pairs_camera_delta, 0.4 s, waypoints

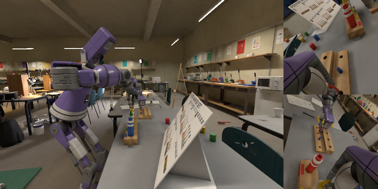R -66 74 834, -1 99 11, 52 -9 85, 2, tips 15 34 125, 16 57 126, 7 44 66, -10 41 59. L -9 123 1186, 1 99 15, -48 -13 87, 1, tips 15 -35 125, 16 -57 126, 7 -44 67, -10 -41 60. Base. Camera 1181, -1 -99 -15

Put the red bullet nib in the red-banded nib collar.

R: position x=+0 y=+5 z=+1 rotation rx=+0.1 ry=+0.0 rz=-0.1 grip=-2 thumb thumb_x=+0 thumb_y=+6 thumb_z=-1 index index_x=+1 index_y=-7 index_z=-3 middle middle_x=+0 middle_y=-1 middle_z=+1 ring ring_x=+0 ring_y=+0 ring_z=+0 | L: position x=+0 y=+0 z=+0 rotation rx=+0.0 ry=+0.1 rz=-0.4 grip=-1 thumb thumb_x=+1 thumb_y=-7 thumb_z=-2 index index_x=+1 index_y=+8 index_z=-2 middle middle_x=+0 middle_y=+0 middle_z=+0 ring ring_x=+0 ring_y=+0 ring_z=+0 | base forward=+0 left=+0 turn_left=+0.0
